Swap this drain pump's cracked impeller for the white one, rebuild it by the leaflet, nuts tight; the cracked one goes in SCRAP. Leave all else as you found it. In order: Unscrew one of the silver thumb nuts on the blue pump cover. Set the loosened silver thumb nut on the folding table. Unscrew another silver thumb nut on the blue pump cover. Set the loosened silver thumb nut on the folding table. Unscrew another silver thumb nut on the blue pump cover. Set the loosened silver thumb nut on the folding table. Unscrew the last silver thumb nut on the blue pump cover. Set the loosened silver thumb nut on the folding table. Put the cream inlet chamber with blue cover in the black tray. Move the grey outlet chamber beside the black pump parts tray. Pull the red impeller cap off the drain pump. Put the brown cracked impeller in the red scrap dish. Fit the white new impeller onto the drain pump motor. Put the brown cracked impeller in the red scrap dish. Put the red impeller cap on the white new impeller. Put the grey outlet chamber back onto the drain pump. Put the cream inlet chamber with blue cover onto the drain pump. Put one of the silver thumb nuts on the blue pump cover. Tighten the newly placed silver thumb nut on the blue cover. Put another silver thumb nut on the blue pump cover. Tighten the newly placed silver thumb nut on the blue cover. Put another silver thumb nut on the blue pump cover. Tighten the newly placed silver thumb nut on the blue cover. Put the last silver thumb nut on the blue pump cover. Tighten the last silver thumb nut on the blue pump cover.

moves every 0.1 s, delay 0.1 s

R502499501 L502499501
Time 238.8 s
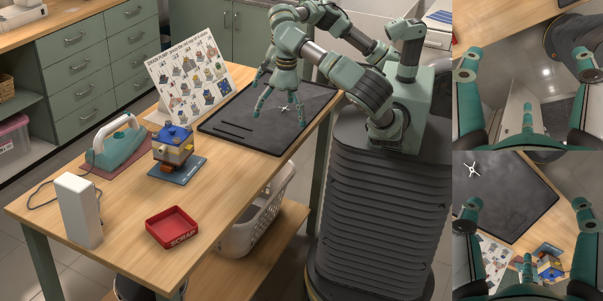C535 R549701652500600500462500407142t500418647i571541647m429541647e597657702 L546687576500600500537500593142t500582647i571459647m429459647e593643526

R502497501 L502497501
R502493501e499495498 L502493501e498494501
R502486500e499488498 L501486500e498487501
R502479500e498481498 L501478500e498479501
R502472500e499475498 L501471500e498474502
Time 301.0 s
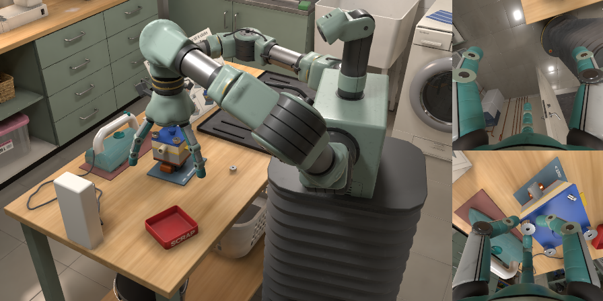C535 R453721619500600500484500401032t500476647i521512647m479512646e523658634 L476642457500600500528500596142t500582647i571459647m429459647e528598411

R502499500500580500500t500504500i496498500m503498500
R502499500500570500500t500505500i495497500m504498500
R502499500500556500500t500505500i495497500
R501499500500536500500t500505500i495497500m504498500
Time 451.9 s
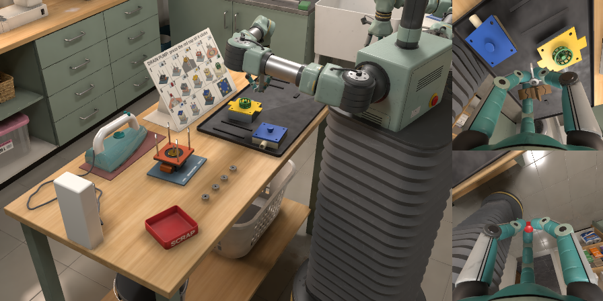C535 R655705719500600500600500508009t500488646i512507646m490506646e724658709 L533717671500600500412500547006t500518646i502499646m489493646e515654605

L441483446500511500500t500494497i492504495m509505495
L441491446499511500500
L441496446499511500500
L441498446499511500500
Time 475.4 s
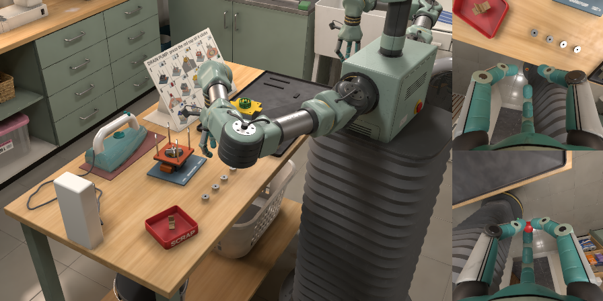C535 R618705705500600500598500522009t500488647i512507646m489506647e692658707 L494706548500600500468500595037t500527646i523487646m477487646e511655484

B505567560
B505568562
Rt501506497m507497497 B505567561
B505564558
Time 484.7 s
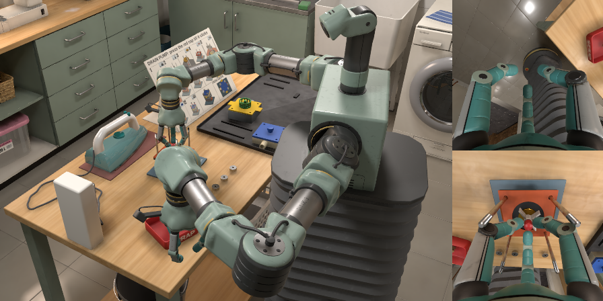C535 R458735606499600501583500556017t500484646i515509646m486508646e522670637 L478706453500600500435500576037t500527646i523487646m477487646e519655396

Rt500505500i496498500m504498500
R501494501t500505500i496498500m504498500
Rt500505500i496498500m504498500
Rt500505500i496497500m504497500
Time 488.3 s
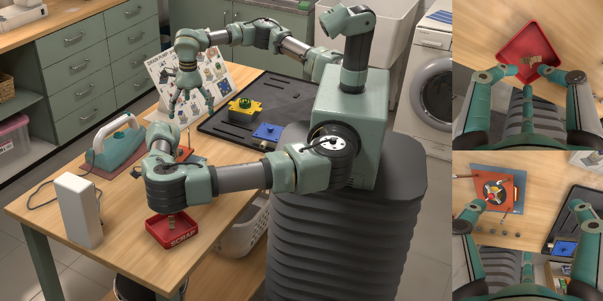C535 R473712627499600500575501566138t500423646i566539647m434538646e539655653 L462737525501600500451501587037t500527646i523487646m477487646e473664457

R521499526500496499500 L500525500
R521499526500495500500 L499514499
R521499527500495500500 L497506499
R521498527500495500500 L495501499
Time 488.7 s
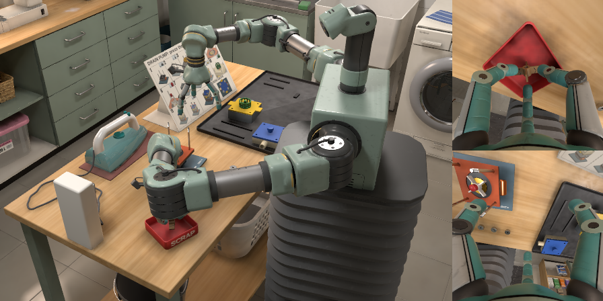C535 R479712635500600500572500569138t500423646i566539647m434538646e546655658 L461746526500600500451500587037t500527646i523487646m477487646e473670459

R521498527500495500500 L492500499
R521498526500495500500 L490499499
R521499526500495500500 L489499499
R521499526500495500500 L489499499
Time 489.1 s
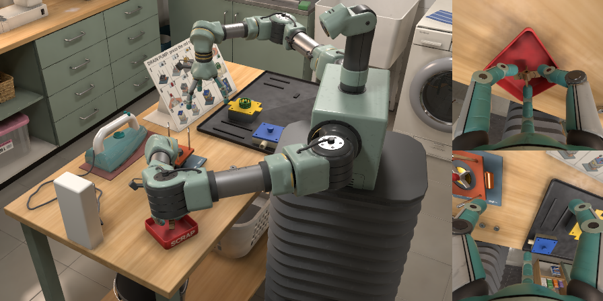C535 R485712644500600500568501573138t500423646i566539647m434538646e554655662 L459747526500600500452500587037t500527646i523487646m477487646e473671460

R521499527501496500500 L489498499
R521498527501496500500 L491498499
R521498527501496500500 L492498499
R522498526500495500500
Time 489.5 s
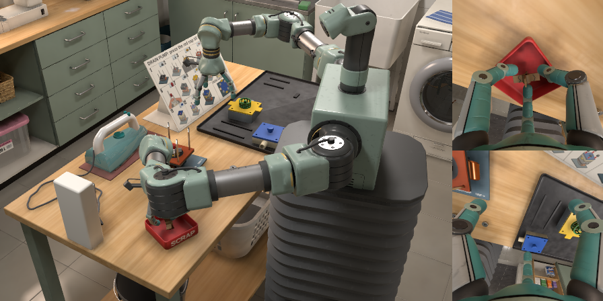C535 R491712652500600500565500576138t500423646i566539647m434538646e561655666 L455747526500600500452500587037t500527646i523487646m477487646e473670460

R522499526500495500500 L497498499
R521499526500495500500 L499495499
R521499526500495500500 L500489499
R521498526500495500500 L501478499
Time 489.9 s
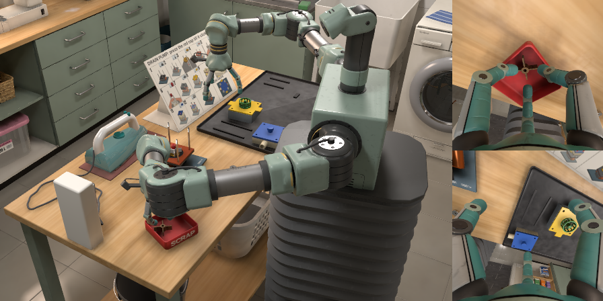C535 R498712661499600500561500579138t500423646i566539647m434538646e569655668 L454747527500600500452500587037t500527646i523487646m477487646e473670461

R521498526500495500500 L502467497
R521498526500496500500 L504455489
R521498526501495500500 L508447478
R521498526501495500500 L513442462
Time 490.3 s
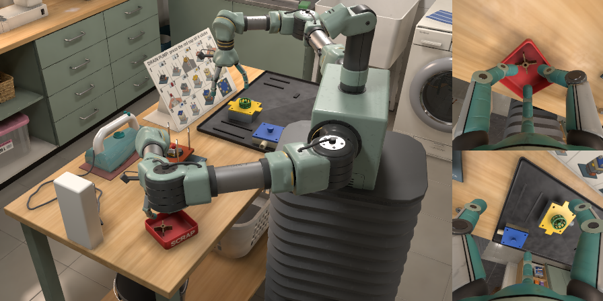C535 R504712669499600499557501582138t500423646i566539647m434538646e575655670 L454739526500600500452500588037t500527646i523487646m477487646e473665459

R521499526501495500500 L519440448
R521502526500496500500 L523441435
R521508526500496500500 L526442428
R521519526500495500500 L527449425
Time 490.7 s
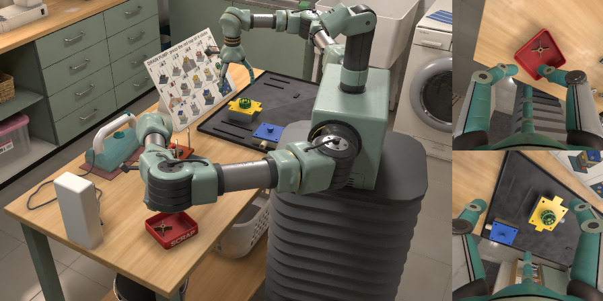C535 R510712678499600500552500585138t500423646i566539647m434538646e581655671 L458721513499600500452500587037t500527646i523487646m477487646e477654445

R521531526500495500500 L527458424
R521543527500495500500 L527471423
R520550526501495500500 L527482423
R519551524501496500500 L528491423
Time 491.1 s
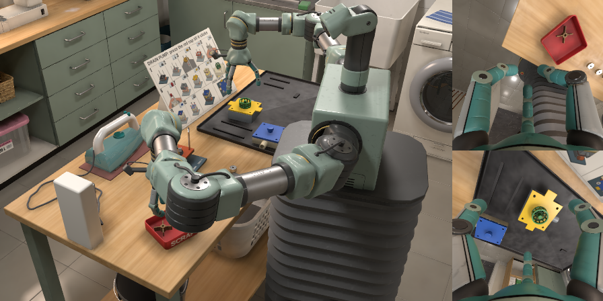C535 R516720686499600499548501588138t500423646i566539647m434539646e586658671 L466707490499600500452499587037t500527646i523487646m477487646e490647423

R517547521501496500500 L527496424
R514537516 L526498429
R510526512 L523499437
R506514506500499500500 L518500452
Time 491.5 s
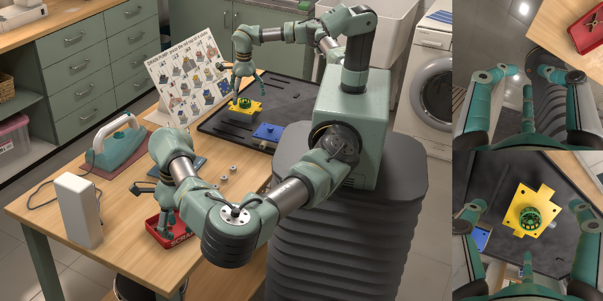C535 R521736693500600500544500590138t500423646i566539647m434539646e588664672 L474705467500600500451500587037t500527646i523487646m477487646e507650404

R503506503 L513500466
hold
L504499491
R501499500
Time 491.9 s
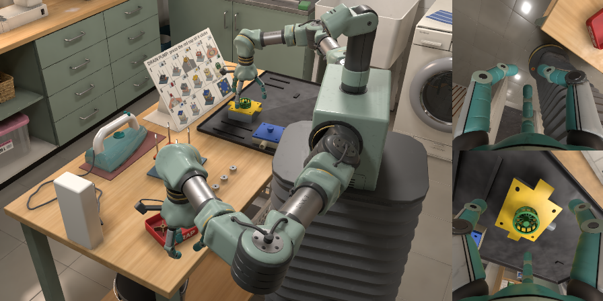C535 R523739695500600500543500590138t500423646i566539647m434539646e587665672 L479705454500600500452500587037t500527646i523487646m477487646e519655397

hold
hold
L501499499
hold
R500498498 L500499498
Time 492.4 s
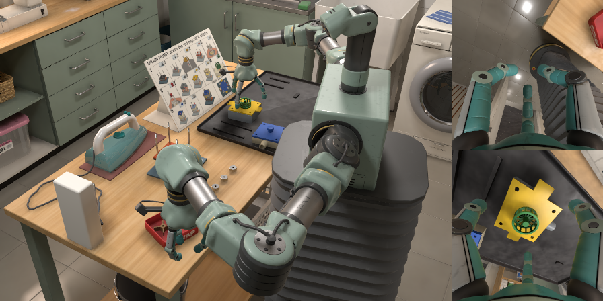C535 R523740695500600500543500590138t500423646i566539647m434539646e588665672 L479705454500600500452500588037t500527646i523487646m477487646e519655396

hold
R500498498
hold
hold
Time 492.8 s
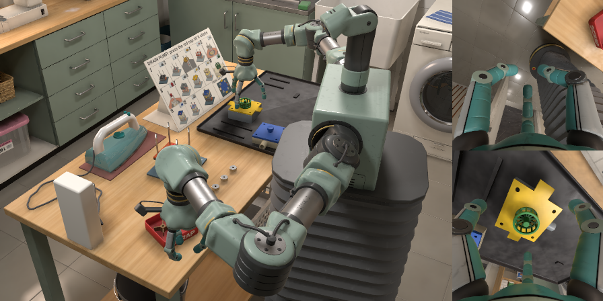C535 R522739695500600500543500590138t500423646i566539647m434539646e587665672 L479705453500600500452500587037t500527646i523487646m477487646e519655396

hold
R502503498
R503510498
R503521498
R502529498
R501530499
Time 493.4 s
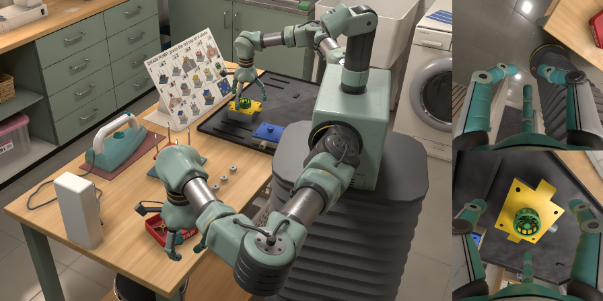C535 R523742694500600500543500590138t500423646i566539647m434539646e588666672 L479705453500600500452500587037t500527646i523487646m477487646e519655396

R501525499
R501515499
L501499499
hold
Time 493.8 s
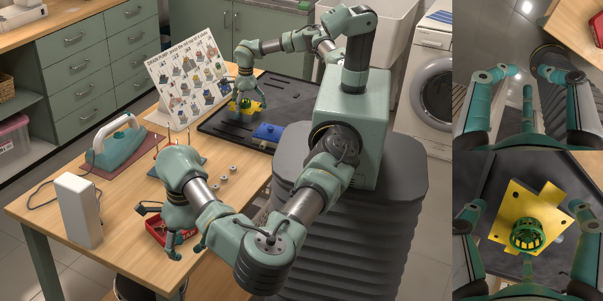C535 R523751694500600500543500590138t500423646i566539647m434539646e586669671 L479705453500600500452500587037t500527646i523487646m477487646e519655396

Rt500506500i497498500m504498500
Rm505497500
Rt500505500i497498500
Rt500502500i497498500m504497500
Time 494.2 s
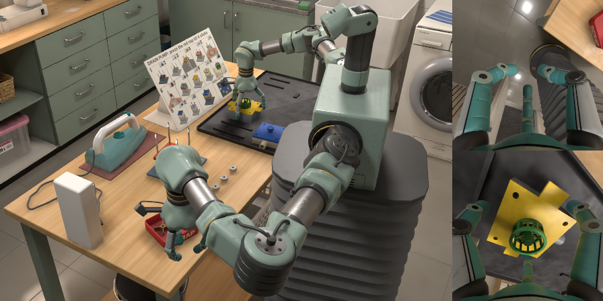C535 R523751694500600500543500590128t500429646i563537647m438536647e586669671 L479705453500600500452500587037t500527646i523487646m477487646e519655396

Ri497498500m504497500
Rt500502500i497498500m504497500
Rt500503500i497498500m505498500
Rt500503500i497498500m505498500
Rt500503500i501501500m500501500
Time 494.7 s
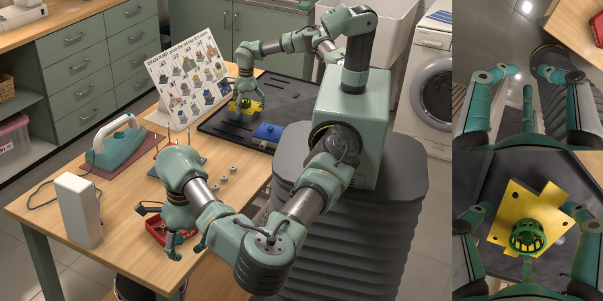C535 R523751694500600500543500590119t500432647i560534647m442533646e586669671 L479705453500600500452500587037t500527646i523487646m477487646e519655396

Rt500503500m500501500
Rt500503500i501501500
Rt500503500
hold
Rt500502500
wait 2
Rt500501500
Rt500504501i490494502m512493502
Rt500517500i473484501m528484500
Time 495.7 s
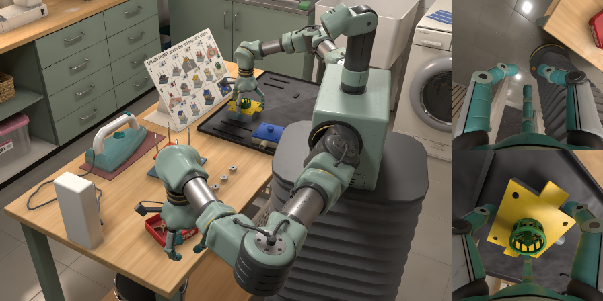C535 R523751694500600500543500590117t500438647i561535647m442534646e586669671 L479705453500600500452500587037t500527646i523487646m477487646e519655396

Rt500530497i457475495m543475493
Rt500532496i453474493m548474490
Ri453476493
Rm547476490
Rt500531495
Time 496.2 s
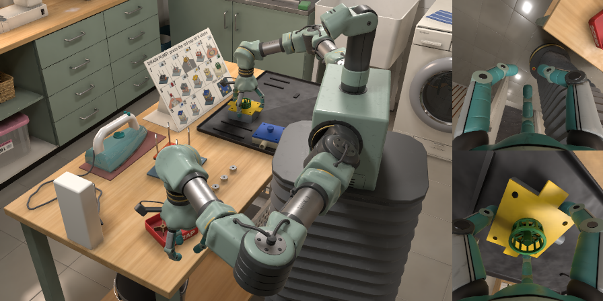C535 R523751694500600500543500590108t500443647i558531647m445530647e586669671 L479705453500600500452500587037t500527646i523487646m477487646e519655396

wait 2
R501494500
R500489499
R498477497
R495466491
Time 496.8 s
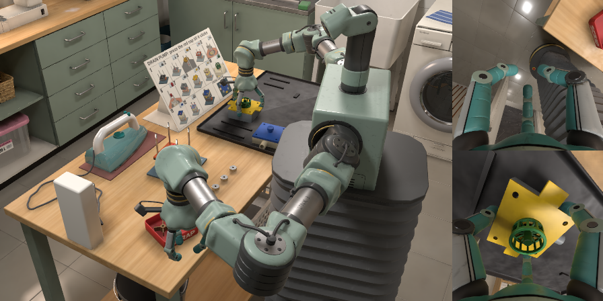C535 R523750694500600500543500590108t500443647i558532647m445530647e586669671 L479705453500600500452500587037t500527646i523487646m477487646e519655396

R487453481
R479445469i452477493m548477490
R469440455
R462438445
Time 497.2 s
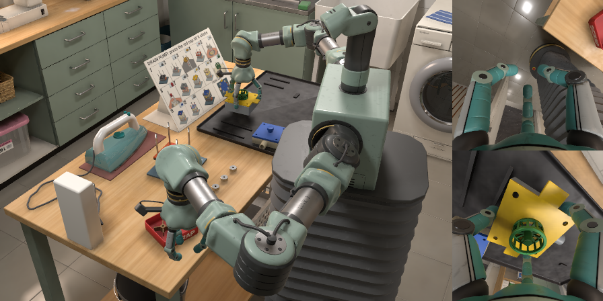C535 R519737689500600500543500590108t500443647i558532647m445530647e587665671 L479705453500600500452500587037t500527646i523487646m477487646e519655396

R457438438
R455440436
R454446435
R454454435
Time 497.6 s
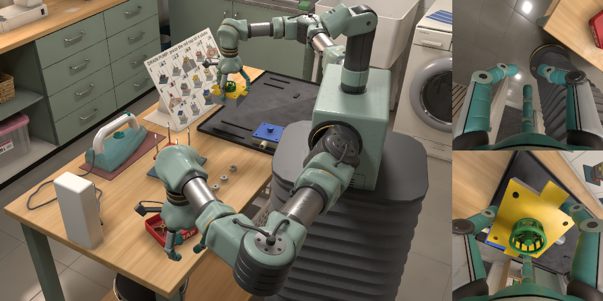C535 R505719670500600500543500590108t500443647i558532647m445531647e578659670 L479705453500600500452500587037t500527646i523487646m477487646e519655396

R454466434
R454477434
R454487434
R454493434i451478493m548477490
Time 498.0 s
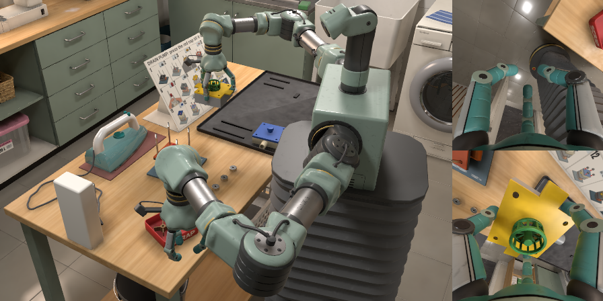C535 R491709650500600500543500590108t500443647i558532647m445531647e562653666 L479705453500600500452500587037t500527646i523487646m477487646e519655396

R454497435
R454498434
R454498435
R455498435
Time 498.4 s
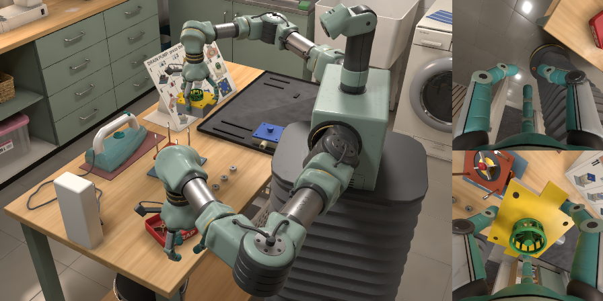C535 R476708631500600500543500590108t500443647i558532647m445531647e544652657 L479705453500600500452500587037t500527646i523487646m477487646e519655396

R458498439
R462499445
R470501456
R479503468m549478490
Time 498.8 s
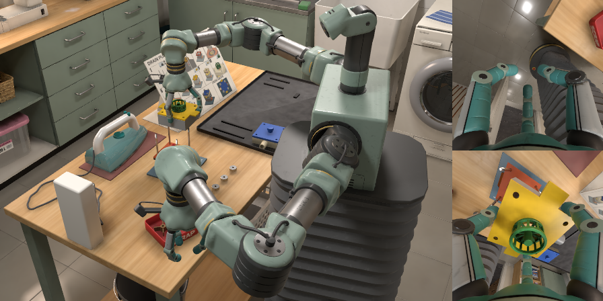C535 R462708612501600500543500590108t500443647i558532647m445531647e528652643 L478705453500600500452500587037t500527646i523487646m477487646e519655396

R488507481
R495509492499501501500
hold
R501503500t500529496i450478492
